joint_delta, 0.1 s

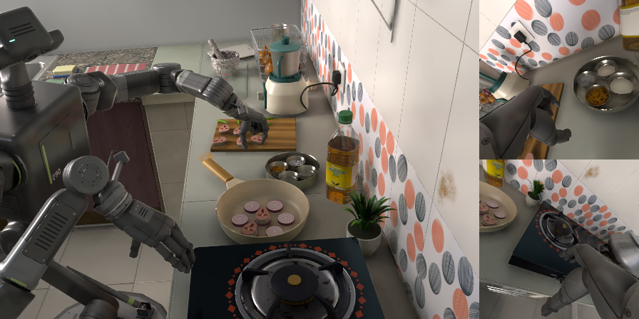R joints 70 59 -40 130 -117 101 -125, 434 -244 985, 0 0 -100, 100 0 0, 96, tips 15 -12 123, 21 106 124, 4 106 125, -13 107 122, -28 104 102. L joints 69 63 -60 111 43 -96 84, 505 372 883, 0 0 -100, -72 -70 0, 32, tips 15 -14 125, 15 -79 125, 6 -43 74, -10 -41 66, -22 -39 59. Torso joints 225. Base. Camera 763 -859 1631, -21 81 -54, 98 20 -7

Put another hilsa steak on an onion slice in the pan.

L481542517465503504523499t500500500i500501500m500500500r500500500l500500500 B500500500
